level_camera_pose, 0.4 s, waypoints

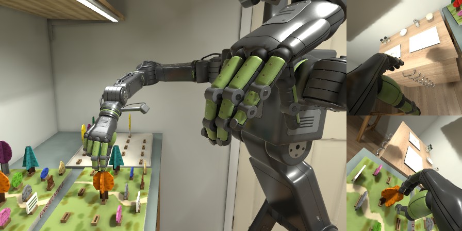R -196 314 667, -10 98 -15, -8 -15 -98, 26, tips 15 26 125, 23 66 125, 6 68 125, -10 40 66, -21 39 60. L 98 78 283, 0 100 0, 93 0 37, 96, tips 15 12 123, 21 -106 124, 4 -106 125, -13 -107 122, -28 -104 102. Base. Camera 1282, 1 24 97, 100 -2 0
R451578417490598485492485402026t500500500i500500500m500500500r500500500l500500500 L524519321500600500593500537096t500500500i500500500m500500500r500500500l500500500 B500500500

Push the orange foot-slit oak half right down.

R451578417490599487492486401027i501503501l500501500 L524520321
